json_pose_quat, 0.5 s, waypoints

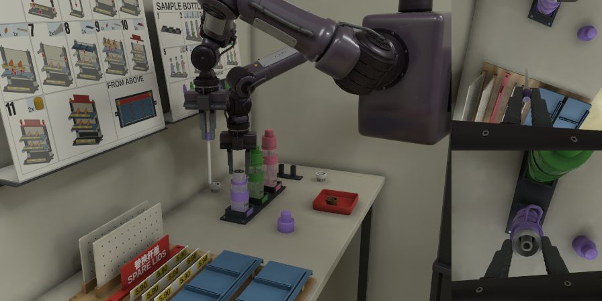R 556 8 157, 0 0 -100, -85 -53 0, 40. L 519 188 315, 0 0 -100, -89 -45 0, 11. Base. Camera -309 1111 632, 61 -74 -28, -77 -63 -3
{"right": {"position": [0.556, 0.008, 0.157], "rotation": [0.001, 0.876, -0.482, 0.001], "gripper": 0.040}, "left": {"position": [0.519, 0.188, 0.315], "rotation": [0.001, -0.852, 0.524, 0.000], "gripper": 0.011}, "base": [0.000, 0.000, 0.000]}

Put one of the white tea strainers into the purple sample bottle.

{"right": {"position": [0.556, 0.007, 0.158], "gripper": 0.063}, "left": {"gripper": 0.009}}
